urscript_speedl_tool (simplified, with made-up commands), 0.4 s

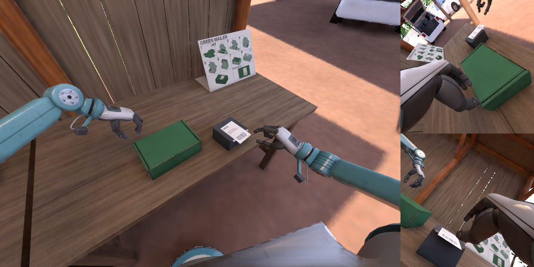R 225 462 383, -67 54 51, -36 -84 41, 15, tips 15 26 124, 15 69 125, 6 43 74. L -259 438 380, 0 100 0, -81 0 -58, 32, tips 15 -24 124, 21 -70 125, 4 -71 125. Base. Head -15 49. Camera 1374, 0 76 65, 100 0 0

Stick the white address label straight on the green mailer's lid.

right: speedl(in_tool([-0.018, -0.045, 0.092, 0.00, 0.02, -0.01]), a=5)
right: rq_move(255)
right: set_thumb([0.003, 0.029, -0.010])
right: set_index([0.005, -0.029, -0.010])
right: set_middle([0.000, 0.000, -0.009])
left: speedl(in_tool([0.000, 0.000, 0.000, 0.00, 0.00, 0.00]), a=5)
left: rq_move(170)
left: set_thumb([0.000, 0.000, 0.000])
left: set_index([0.000, 0.000, 0.000])
left: set_middle([0.000, 0.000, 0.000])
set_base([0.000, 0.000, 0.000])
set_head([0.00, 0.00])
